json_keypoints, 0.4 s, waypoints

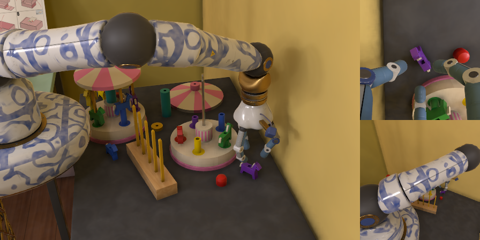R 616 -49 73, 0 0 -100, -92 38 0, 43, tips 0 -30 147, 26 15 147, -25 15 147. Base. Camera 313 -905 759, 12 83 -55, 98 -18 -4
{"arm": {"points": [615.3, -48.6, 193.1, 644.8, -60.6, 73.2, 586.6, -36.4, 73.0], "thumb": [0.0, -29.6, 146.8], "index": [25.8, 14.8, 146.8], "middle": [-25.3, 14.8, 146.7]}, "base": [0.0, 0.0, 0.000]}

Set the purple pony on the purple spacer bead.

{"arm": {"points": [615.5, -47.8, 161.1, 643.3, -59.1, 41.2, 588.5, -36.3, 41.0], "thumb": [0.0, -26.6, 146.8], "index": [22.8, 12.7, 146.8], "middle": [-22.3, 12.8, 146.7]}}
